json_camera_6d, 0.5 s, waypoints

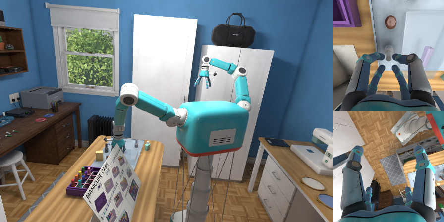R 306 -216 1619, -8 94 32, -93 5 -37, 126, tips 0 -73 123, 72 0 123, 0 72 123, -72 0 123. L -323 296 1283, -9 95 31, -65 -29 70, 27, tips 0 21 123, 21 0 123, 0 -20 123, -20 0 123. Base. Camera 824, 8 -94 -33
{"right": {"position": [0.306, -0.216, 1.619], "rotation": [0.362, 0.330, -0.872, -0.929, 0.046, -0.368], "gripper": 0.126, "thumb": [0.000, -0.073, 0.123], "index": [0.072, 0.000, 0.123], "middle": [0.000, 0.072, 0.123], "ring": [-0.072, 0.000, 0.123]}, "left": {"position": [-0.323, 0.296, 1.283], "rotation": [-0.754, 0.145, -0.641, -0.651, -0.291, 0.701], "gripper": 0.027, "thumb": [0.000, 0.021, 0.123], "index": [0.021, 0.000, 0.123], "middle": [0.000, -0.020, 0.123], "ring": [-0.020, 0.000, 0.123]}, "base": [0.000, 0.000, 0.000]}

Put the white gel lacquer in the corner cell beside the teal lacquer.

{"right": {"position": [0.305, -0.216, 1.619], "rotation": [0.362, 0.329, -0.872, -0.929, 0.047, -0.368], "gripper": 0.126, "thumb": [0.000, -0.073, 0.123], "index": [0.072, 0.000, 0.123], "middle": [0.000, 0.072, 0.123], "ring": [-0.072, 0.000, 0.123]}, "left": {"position": [-0.324, 0.318, 1.290], "rotation": [-0.754, 0.145, -0.641, -0.652, -0.291, 0.701], "gripper": 0.027, "thumb": [0.000, 0.020, 0.123], "index": [0.021, 0.000, 0.123], "middle": [0.000, -0.020, 0.123], "ring": [-0.020, 0.000, 0.123]}, "base": [0.000, 0.000, 0.000]}
